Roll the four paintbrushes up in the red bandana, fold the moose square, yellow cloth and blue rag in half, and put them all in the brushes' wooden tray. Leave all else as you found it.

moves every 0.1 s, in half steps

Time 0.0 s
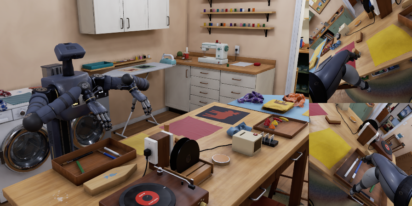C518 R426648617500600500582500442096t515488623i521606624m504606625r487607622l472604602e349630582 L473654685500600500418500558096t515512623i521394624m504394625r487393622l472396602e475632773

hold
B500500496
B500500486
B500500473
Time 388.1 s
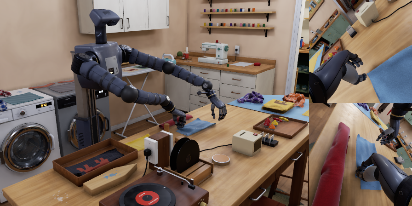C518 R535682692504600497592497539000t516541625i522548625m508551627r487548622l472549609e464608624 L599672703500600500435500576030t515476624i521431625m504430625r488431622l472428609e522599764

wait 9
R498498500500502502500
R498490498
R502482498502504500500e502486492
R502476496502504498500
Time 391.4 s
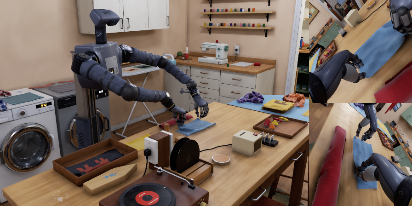C518 R536676691505600498593497535000t516541625i522548625m508551627r487547622l472549609e464605622 L573677723502600499447502585020t515470624i521436625m504436626r488435622l472433609e512595798

L488528507500502498500
L494524504e500502498
L498512502
L500502500
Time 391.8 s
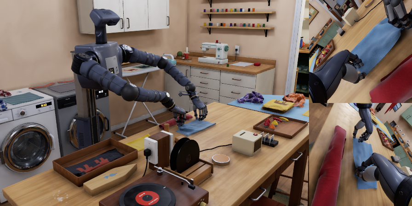C518 R536677691504600498593497535000t516541625i522548625m508551627r487547622l472549609e464605622 L571681724503600499447503585020t515471624i521436625m504436626r488435622l472433609e512596798

hold
hold
L500504498500502498500
L500508498498502496500
L498508498498500496500
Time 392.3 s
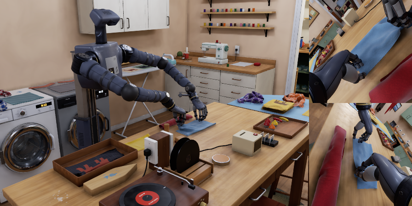C518 R536677691504600498593497535000t516541625i522548625m508551627r487547622l472549609e464605622 L571682723504600498448504585020t515471624i521436625m504436626r488435622l472433609e512597798

L498508500498498496500
L498506500498500498500
hold
hold
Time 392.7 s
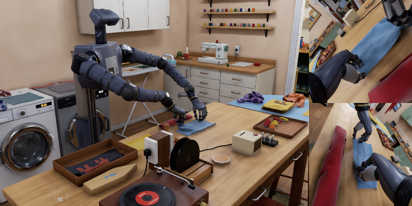C518 R536676691505600498593497535000t516541625i522548625m508551627r487547622l472549609e464605622 L571682723506600497448506585020t514471624i521436625m504436626r488435622l472433609e511597798

hold
Lt501496500i500505500m500505500r500505500l500505500
hold
Lt501496500i500505500m500506500r500505500l500506500
Lt500496500i500505500m500506500r500505500l500506500
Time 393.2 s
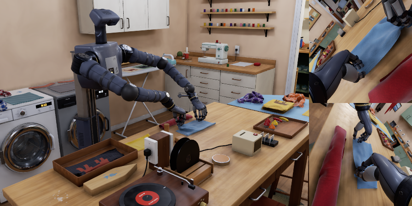C518 R536677691505600498593497535000t516541625i522548625m508551627r487547622l472549609e464605622 L571682723506600497448506585012t515467624i521440625m504441626r488440622l472438609e511597798

Li500505500m500506500r500505500l500506500
Lt500496501i500506500m500506500r500505500l501506500
Lt500496500i500506500m500506500r500505500l501506500
Lt500494500i500506500m500506500r500505500l500506500
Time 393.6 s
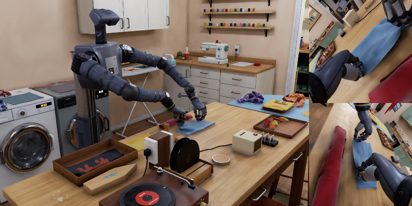C518 R536676691505600498593497535000t516541625i522548625m508551627r487547622l472549609e464605622 L571682723506600497448506585004t515465625i521446626m504447626r488446622l472446610e511597798

Lt500492499i500507498m500505499r500505500l500505500
Lt500492499m500501499r500505500
Lt501487496i499505498m500505497
Lt502476490i499509496m501509496
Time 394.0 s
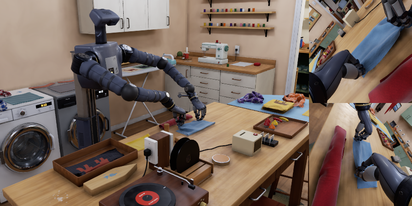C518 R536676691505600498593497535000t516541625i522548625m508551627r487547622l472549609e464605622 L571682723506600497448506585000t515462626i521454624m504448626r488452622l472451610e511597798

Lt504466484i498514493m501513494
Lt504467484i498515493
hold
Lt505467484
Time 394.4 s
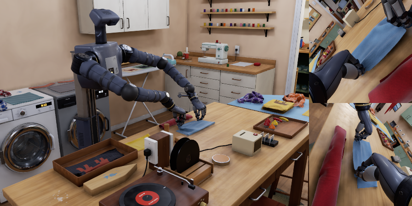C518 R536676691505600498593497535000t516541625i522548625m508551627r487547622l472549609e464605622 L571682723506600497448506585000t513460625i521454624m501450626r488453622l472451610e511597798

hold
hold
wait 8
R502498500 L502500502
R504494498 L502492500500498500500
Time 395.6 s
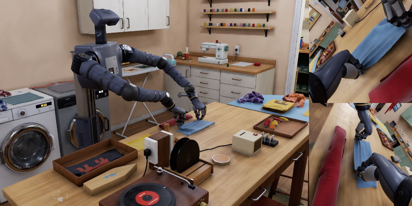C518 R536676691505600498593497535000t516541625i522548625m508551627r487547622l472549609e464605622 L571682723506600497448506585000t513459624i520454624m501450626r488453622l472451610e511597798

R504490498502500498500 L504480498498498500500
R504488498 L504470498496498500500m504512494
R502486498 L502468498
R502486498500500498500 L502472496498500500500
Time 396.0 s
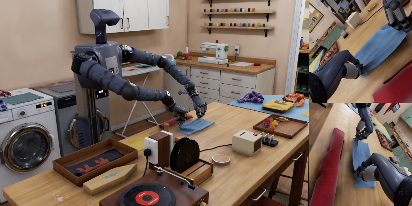C518 R537673691506600499593495535000t516541625i522548625m508551627r487547622l472549609e464604621 L572676723506600495447508584000t514459625i521453624m508449627r488453622l472451610e511595800

R502492498 L504480496498500500500t505468484i498516492
R502496498 L502486498498498500500
hold
R500498500 L500496500
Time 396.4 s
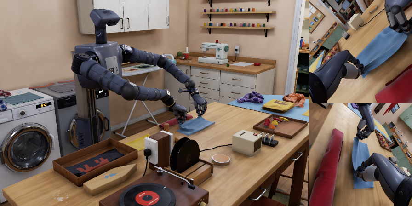C518 R537672690506600499593495535000t516541625i522548625m508551627r487547622l472549609e464603620 L573673722506600494446509584000t514459625i522454624m509448627r488453622l472451610e511594801

hold
L500500500
hold
R500498498 L500498498
R502492496 L504492496
R506484492502500500500 L506484492498500502500
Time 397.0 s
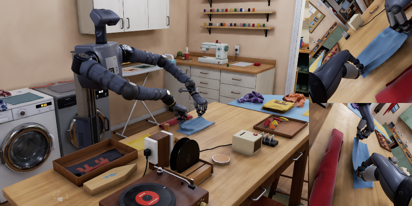C518 R537672690506600499593495535000t516541625i522548625m508551627r487547622l472549609e464602620 L573672722506600494446509584000t514459625i522454624m509448627r488453622l472451610e511594800

R511476489504500502500 L511476489
R515470485 L515470485500498502500
R519468481502500502500 L519468481
R523472477 L521470477500496500500
